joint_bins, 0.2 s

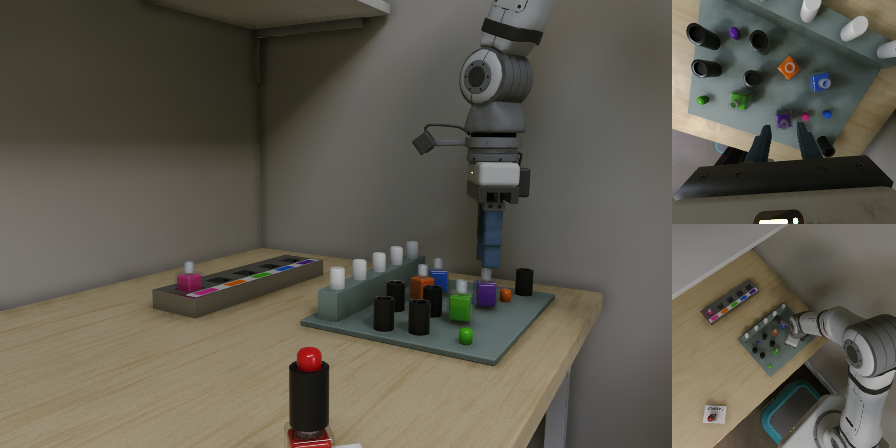R joints 22 31 127 -1 21 -46, 440 -153 79, 0 0 -100, 42 -91 0, 36. Torso joints 520. Camera 239 583 225, 50 -85 -14, -86 -51 1

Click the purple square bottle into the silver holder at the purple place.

128 128 128 128 128 128 83 128
